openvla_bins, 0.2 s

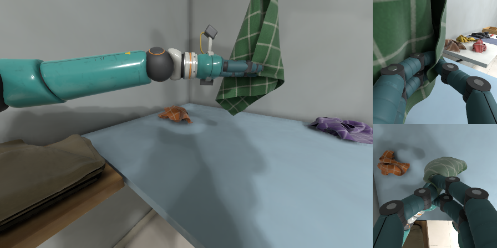R 164 -342 234, 8 74 66, 77 38 -51, 0, tips 0 -1 143, 12 4 148, -12 -5 144. L 168 -139 310, 100 0 7, 7 37 -93, 0, tips 0 7 147, 12 -5 148, -12 -6 148. Base. Head 10 22. Camera 174, 0 -93 -38

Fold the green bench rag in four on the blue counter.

128 128 128 128 128 128 0 128 128 128 128 128 128 128 128 128 128 128 128 128 128 128 0 128 115 119 128 141 121 128 138 122 128 128 128 128 128
